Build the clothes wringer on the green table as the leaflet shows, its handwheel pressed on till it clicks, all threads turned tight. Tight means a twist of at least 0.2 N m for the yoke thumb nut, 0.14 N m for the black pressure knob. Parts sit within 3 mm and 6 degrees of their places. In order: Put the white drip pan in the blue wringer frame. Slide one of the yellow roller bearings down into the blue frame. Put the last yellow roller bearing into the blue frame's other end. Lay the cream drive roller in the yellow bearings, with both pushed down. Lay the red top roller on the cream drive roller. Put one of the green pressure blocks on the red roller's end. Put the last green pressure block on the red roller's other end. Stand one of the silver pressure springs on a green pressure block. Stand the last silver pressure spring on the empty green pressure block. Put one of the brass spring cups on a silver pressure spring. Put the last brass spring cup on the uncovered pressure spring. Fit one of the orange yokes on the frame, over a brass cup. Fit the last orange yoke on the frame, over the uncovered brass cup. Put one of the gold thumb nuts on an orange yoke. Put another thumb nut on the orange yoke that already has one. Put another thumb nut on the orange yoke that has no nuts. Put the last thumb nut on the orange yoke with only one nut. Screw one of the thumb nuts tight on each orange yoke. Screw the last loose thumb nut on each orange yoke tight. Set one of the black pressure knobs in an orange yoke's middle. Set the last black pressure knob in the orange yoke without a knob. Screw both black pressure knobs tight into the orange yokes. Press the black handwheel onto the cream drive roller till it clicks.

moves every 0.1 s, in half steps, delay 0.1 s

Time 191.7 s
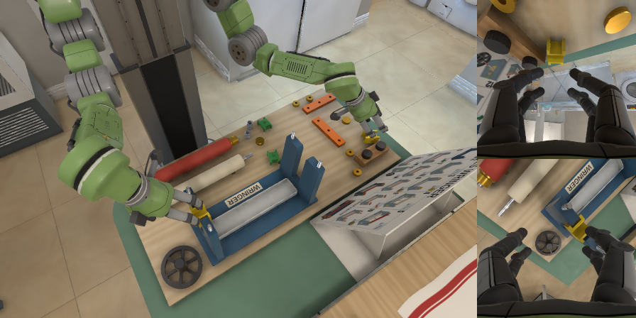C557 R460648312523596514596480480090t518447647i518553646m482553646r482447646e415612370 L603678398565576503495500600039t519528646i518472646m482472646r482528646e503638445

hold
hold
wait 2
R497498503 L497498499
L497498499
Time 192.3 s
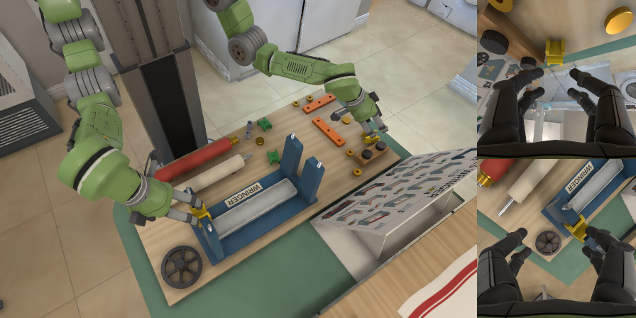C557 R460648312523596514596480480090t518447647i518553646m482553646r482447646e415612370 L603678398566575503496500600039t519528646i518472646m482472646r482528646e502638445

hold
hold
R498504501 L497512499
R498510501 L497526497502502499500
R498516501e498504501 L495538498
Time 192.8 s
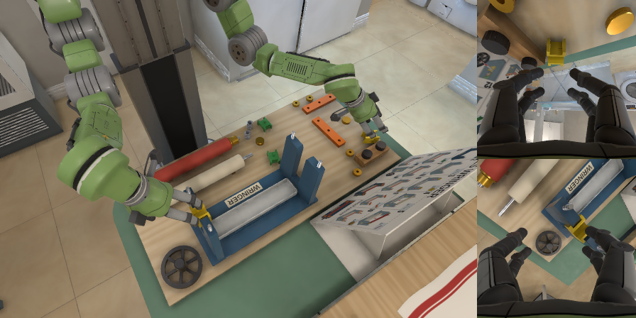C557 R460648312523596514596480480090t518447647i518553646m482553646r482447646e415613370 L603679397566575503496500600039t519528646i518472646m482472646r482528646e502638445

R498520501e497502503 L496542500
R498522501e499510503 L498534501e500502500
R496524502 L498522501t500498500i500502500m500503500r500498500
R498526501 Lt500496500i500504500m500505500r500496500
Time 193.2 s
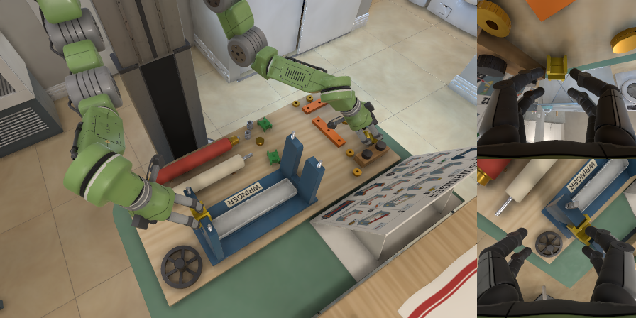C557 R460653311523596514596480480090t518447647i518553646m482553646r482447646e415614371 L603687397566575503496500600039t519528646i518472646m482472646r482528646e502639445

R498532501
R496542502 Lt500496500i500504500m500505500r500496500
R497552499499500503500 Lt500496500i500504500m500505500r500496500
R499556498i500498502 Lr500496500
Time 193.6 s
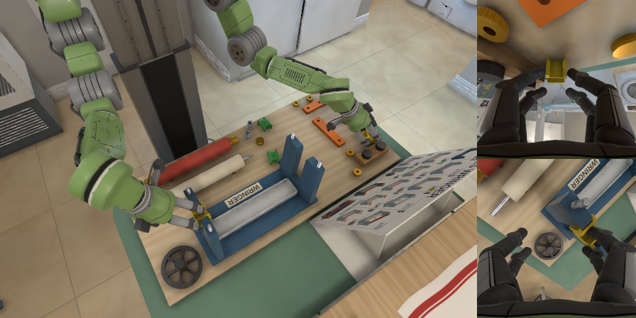C557 R459658312525596514596478481093t518447647i518556645m482553646r482447646e414618371 L602688397566575502496500600031t519523646i518476646m482477646r482523646e502639445

R500556500i500497502 Lt500501500i500499500m500501500r500499500
R500556500i500497503 Lt500487495i500520493m500519492r500481493
R500556500i500496503 Lt500473488i500538481m500536480r500464481
R498556501 Lt500466482i500547471m500543471r500457472
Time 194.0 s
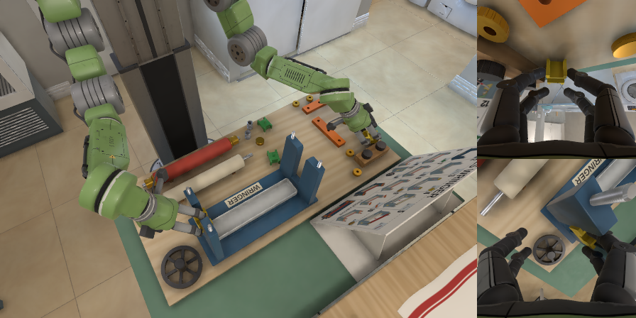C557 R460667311525596514596477482091t518447647i518554646m482552646r482447646e414622372 L602688397566575503496500600027t519521646i518478646m482488643r482513644e502639445

R498556501 L500500500t500469484i500543475m500526483r500474483
R498556501 Lt500471486i500540478m500522487r500478487
R498554501 Lt500475489i500536482m500518491r500482491
R498554501i500497502 Lt500477491i500533485m500516493r500484493
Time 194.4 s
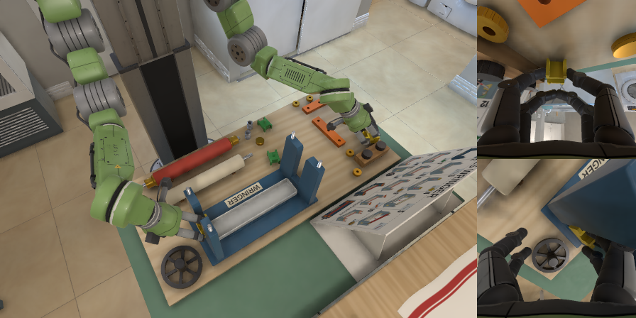C557 R460676311525596514596477482091t518447647i518554647m482552646r482447646e413625373 L602688397566575503496500600025t519520645i518479646m482496640r482506640e502639445

R498554501 Lt500479492i500531487m500514494r500486494
R498544501 Lt500481493i500528489m500511495r500488495
R498532501 Lt500483494i500525490m500509496r500491496
R498528501i500497501m500502500 Lt500486495i500522492m500505498r500494497
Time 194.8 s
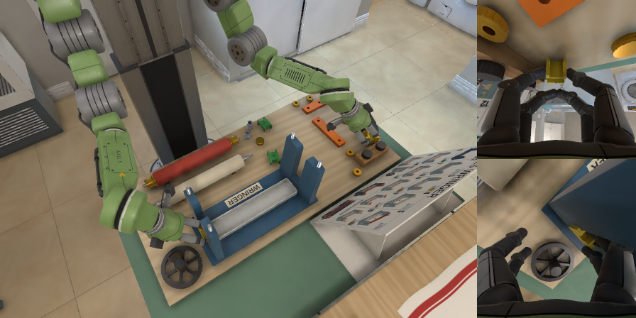C557 R460683311526596513595476482091t518447647i518553647m482552646r482447646e413626373 L602688397566575503496500600026t519520646i518478646m482495641r482506642e502639445

Lt500488496i500519494m500502499r500497499
Lt500489497i500516495m500501500r500499500
Ri500495502 Lt500491497i500514496m500499500r500501500
R498522501 Li500513497m500498501r500502501
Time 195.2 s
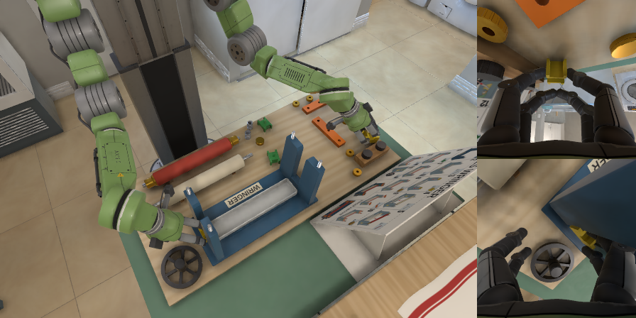C557 R460683311527595513595475482092t518447647i518554646m482552646r482447646e413627373 L602688397566575502496500600027t519521646i518478646m482494642r482507643e502639445

Lt500493498i500511497m500497501r500503501
Ri500494503m500502501 L500502496i500510497m500496501r500504501
Rm500503501 L502504495t500494498m500496501r500504501
L502504495i500509497m500497501
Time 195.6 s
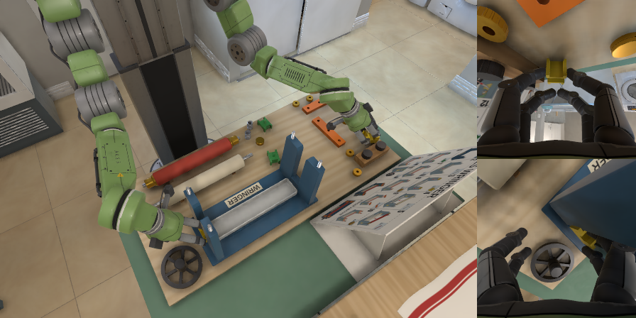C557 R460683311527595513595475482092t518447647i518555646m482552647r482447646e413627373 L602688397566575503496500600027t519521647i518478647m482491643r482511644e502639445

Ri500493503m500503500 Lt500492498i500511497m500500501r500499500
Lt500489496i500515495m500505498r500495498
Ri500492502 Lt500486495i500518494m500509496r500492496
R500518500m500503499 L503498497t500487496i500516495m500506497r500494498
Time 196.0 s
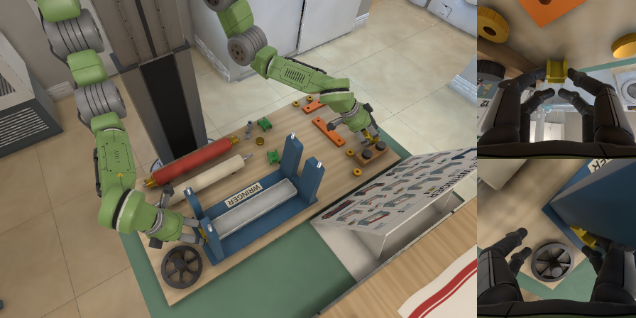C557 R460683311527595513595475482092t518447647i518555646m482553647r482447646e413627373 L602688397566575503496500600027t519521646i518479646m482493642r482508642e503638444

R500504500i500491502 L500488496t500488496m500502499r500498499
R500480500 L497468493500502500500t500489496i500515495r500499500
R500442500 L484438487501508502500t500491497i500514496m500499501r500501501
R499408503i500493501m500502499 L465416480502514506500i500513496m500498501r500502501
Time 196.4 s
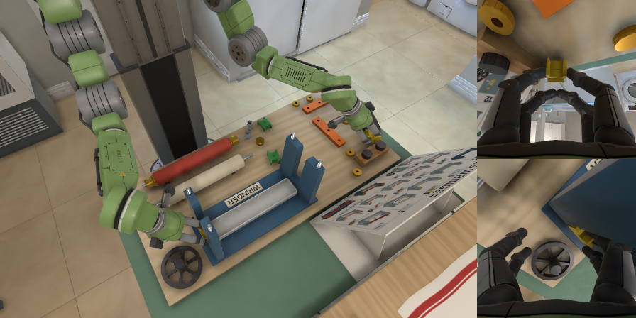C557 R460678311524596514596479481086t518447647i518549648m482555647r482447646e413625373 L602682395565576501499499600027t519521646i518478647m482494642r482508642e502638445

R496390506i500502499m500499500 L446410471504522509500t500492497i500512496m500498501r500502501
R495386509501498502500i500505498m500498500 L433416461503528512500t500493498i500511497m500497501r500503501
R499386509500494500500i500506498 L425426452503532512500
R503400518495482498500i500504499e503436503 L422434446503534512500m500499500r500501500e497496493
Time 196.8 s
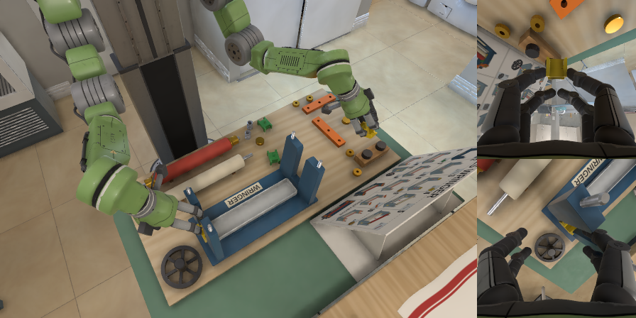C557 R460655312523596513596479483088t518447647i518551647m482554646r482447646e415617371 L588664387559580491518498598027t519521647i518478647m482491643r482510644e499637444

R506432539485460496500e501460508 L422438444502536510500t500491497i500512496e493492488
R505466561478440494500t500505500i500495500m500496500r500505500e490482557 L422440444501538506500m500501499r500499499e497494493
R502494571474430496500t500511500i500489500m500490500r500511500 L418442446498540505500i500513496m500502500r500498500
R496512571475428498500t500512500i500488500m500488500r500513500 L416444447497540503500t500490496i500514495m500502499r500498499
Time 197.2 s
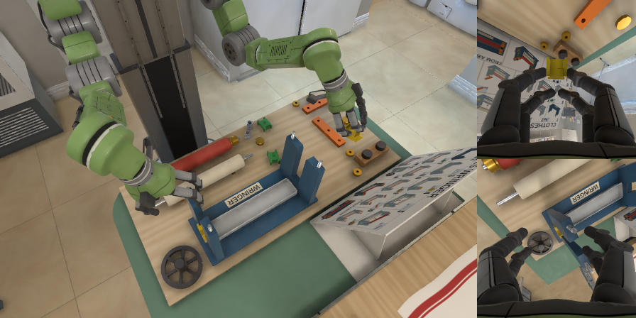C557 R461646322522597508594477523081t518451647i518548646m482550646r482451646e412612382 L572652374551583477544498590027t519521647i518478647m482491643r482510643e497636442

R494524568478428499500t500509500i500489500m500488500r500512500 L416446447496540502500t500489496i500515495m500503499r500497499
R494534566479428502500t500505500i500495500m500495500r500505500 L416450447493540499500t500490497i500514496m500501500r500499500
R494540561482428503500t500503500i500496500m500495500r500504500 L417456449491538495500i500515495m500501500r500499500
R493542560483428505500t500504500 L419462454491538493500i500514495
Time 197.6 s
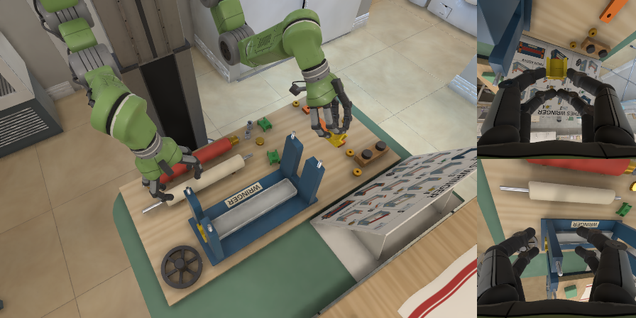C557 R460653336518598503569485571063t518460647i518539647m482540646r482461646e407616395 L554641363543581460567501574027t519521646i518478647m482493643r482508643e494635441

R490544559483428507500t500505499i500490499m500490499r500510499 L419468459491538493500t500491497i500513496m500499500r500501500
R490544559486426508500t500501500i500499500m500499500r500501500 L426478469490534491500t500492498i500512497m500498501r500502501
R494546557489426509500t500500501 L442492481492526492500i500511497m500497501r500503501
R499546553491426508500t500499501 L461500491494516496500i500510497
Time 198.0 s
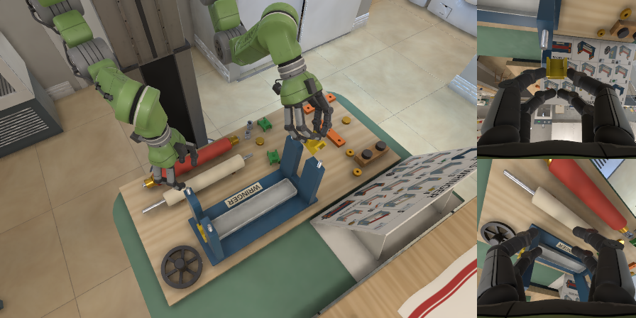C557 R458663348512599500522497597056t518463647i518535646m482535646r482465646e402618405 L539637355537576446583500556027t519521647i518478647m482492643r482510643e490637444

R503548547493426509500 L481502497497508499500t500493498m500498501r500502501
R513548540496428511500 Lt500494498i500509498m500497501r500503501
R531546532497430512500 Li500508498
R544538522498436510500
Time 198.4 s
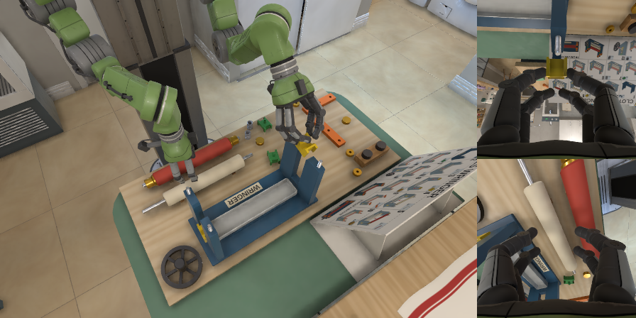C557 R461673356503600500469501595058t518463647i518537646m482537646r482463646e402619407 L536637354535575444585500553028t519521647i518478647m482489644r482512644e489637445

R546522511499454507500
R537510506499474503500e526492484 Lt500493498i500511497m500501500r500499500e500502500
R519502503 Li500512496m500502499r500498499
R503500503499498498500 Lt500492497
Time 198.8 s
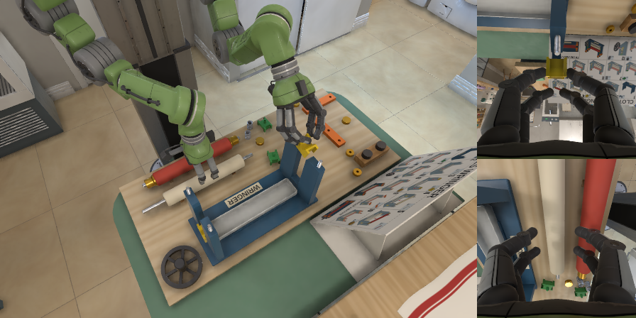C557 R469676357499600500448500585058t518463647i518537646m482537646r482463646e407618404 L537637354535575444585500553027t519521647i518478647m482489644r482512644e489637445

Li500511496
L498498501
Li500512496m500502499r500498499
Lt500490496i500515495m500504498r500496498
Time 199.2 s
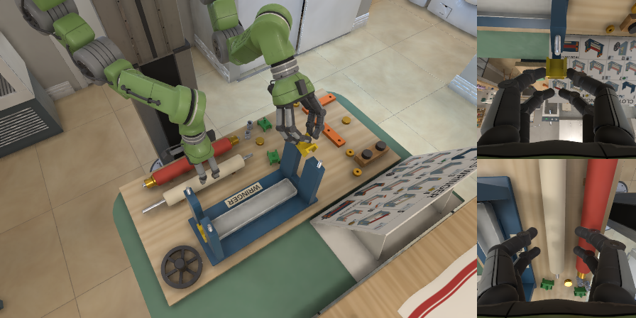C557 R469676358500600500448500585058t518463647i518537646m482537646r482463646e407618404 L536637354535575444585500553027t519521646i518478647m482490643r482511643e489637445

R499500498 L499498503t500489496i500517494m500505498r500495498
L498498505r500495498
Lt500488496i500518494m500503499
Lt500489497i500517495r500498500
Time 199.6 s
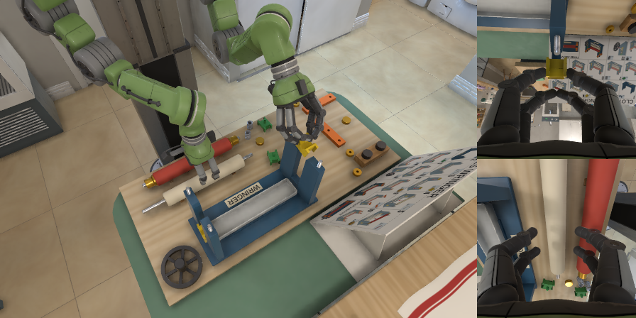C557 R469677357500600500448500586058t518463647i518537646m482537646r482463646e407618404 L536637355535575444585500553027t519521646i518478646m482494642r482507642e489637446

Li500516495m500502500r500499500
Re502510499 Lt500490497i500515495m500500501r500500501e503512492
R498508501 L498500501494500496500t500491497i500513496m500499501r500502501
R498522501 L496502502488502492500t500493497i500510497m500496501r500504501
R500532500 L495504504482502488500t500494498i500508498m500495502r500505502
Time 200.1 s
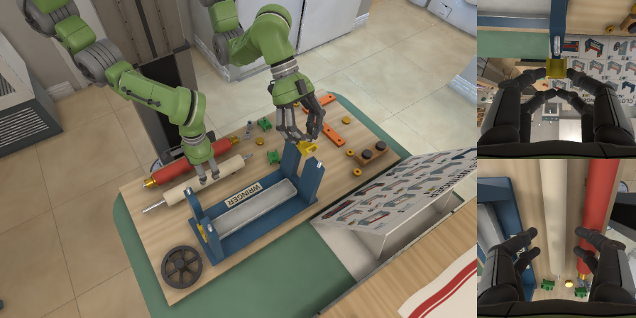C557 R469678357500600500448500585058t518463647i518537646m482537646r482463646e407621404 L536637355536573442585500553027t519521647i518478647m482493643r482509643e488640447

R499544503 L494506507476502484500t500495499i500507498m500494502r500506502
R499546503500498500500 L494504507476502484500t500493498i500510497m500498500r500501500
R499544503 L496502506479502487500t500491497i500513496m500503498r500497498
R500532500 L497500503488502492500m500504498
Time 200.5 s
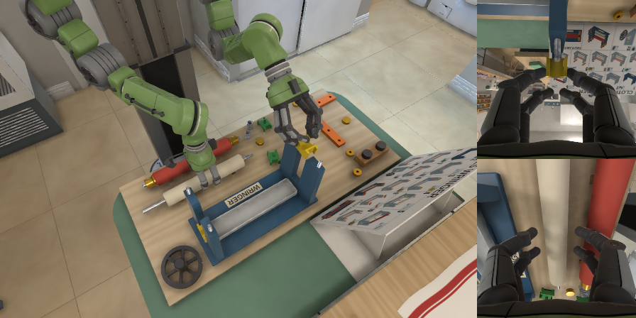C557 R469687357500600500447500585058t518463647i518537646m482537646r482463646e407624404 L536638355542559431586500552028t519521647i518478647m482488644r482513644e483643459

R498522501t500502499i500498500m500498500r500502500 Lt500489496i500515495m500506498r500494498
R500510500t500508499i500493500m500493500r500507500 Lt500488497i500517495m500505499r500495499
Ri500492500m500492500r500508500 Lt500488496
R498500501500500500500t500509499i500488498m500488498r500512498 Lt500490497i500515495m500501500r500499500
